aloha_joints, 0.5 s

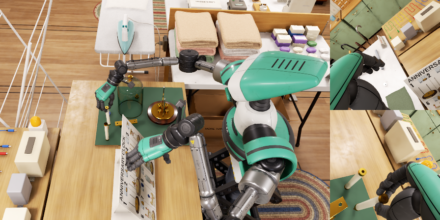R joints 71 49 -64 69 90 -58 -29, 628 -278 168, 0 0 -100, 76 65 0, 11, tips 15 31 124, 24 57 125, 7 57 126, -9 40 63, -21 39 57. L joints 89 53 -36 113 74 -115 45, 436 240 492, 0 0 -100, -100 0 0, 96, tips 15 12 123, 21 -106 124, 4 -106 125, -13 -107 122, -28 -104 102. Torso joints 292. Base. Camera 473 801 1336, -8 -67 -73, -100 4 7
[1.560, 0.929, -0.624, 1.976, 1.283, -2.006, 0.780, 1.00, 0.015, 0.012, 0.123, 0.021, -0.106, 0.124, 0.004, -0.106, 0.125, -0.013, -0.107, 0.122, -0.028, -0.104, 0.102, 1.240, 0.847, -1.113, 1.196, 1.563, -1.017, -0.507, 0.11, 0.015, 0.031, 0.124, 0.024, 0.057, 0.125, 0.007, 0.057, 0.126, -0.009, 0.040, 0.063, -0.021, 0.039, 0.057, 0.292, 0.000, 0.000, 0.000]

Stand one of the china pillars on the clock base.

[1.559, 0.930, -0.624, 1.977, 1.284, -2.005, 0.780, 1.00, 0.015, 0.012, 0.123, 0.021, -0.106, 0.124, 0.004, -0.106, 0.125, -0.013, -0.107, 0.122, -0.028, -0.104, 0.102, 1.289, 1.116, -1.065, 1.551, 1.651, -1.143, -0.405, 0.00, 0.016, 0.041, 0.122, 0.023, 0.053, 0.124, 0.006, 0.051, 0.123, -0.010, 0.041, 0.058, -0.020, 0.040, 0.053, 0.292, 0.000, 0.000, 0.000]
